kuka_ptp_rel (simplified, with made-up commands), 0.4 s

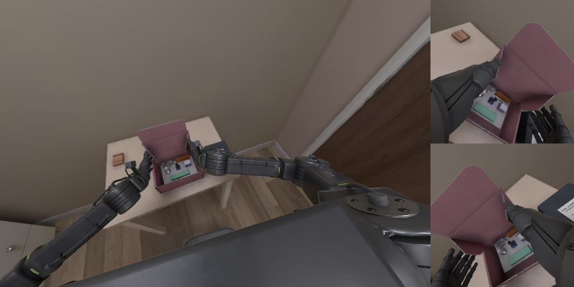R joints 34 33 -70 118 3 -54 150, 462 41 970, 25 90 -35, 80 -40 -45, 25, tips 47 87 62, 22 121 81, 4 129 86, -15 121 82, -33 103 71. L joints 11 51 -47 130 1 -50 151, 453 110 970, 46 -82 -35, -68 -57 45, 25, tips 47 -87 62, 23 -121 81, 4 -128 88, -15 -122 82, -33 -103 71. Torso joints 811. Base. Head -15 54. Camera 123 -18 1472, 57 -15 -81, -26 -97 0

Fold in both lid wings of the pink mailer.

R: PTP_REL {A1 3.06, A2 11.85, A3 0.46, A4 0.12, A5 11.53, A6 12.79, A7 -5.88}
R: GRIP(20.7)
R: SET_middle({middle_x 0.0, middle_y -2.0, middle_z 1.2})
L: PTP_REL {A1 -2.17, A2 13.66, A3 3.47, A4 -2.12, A5 7.89, A6 15.48, A7 -0.44}
L: GRIP(24.1)
L: SET_index({index_x -0.3, index_y 1.1, index_z 0.7})
L: SET_middle({middle_x 0.1, middle_y -0.5, middle_z -2.4})
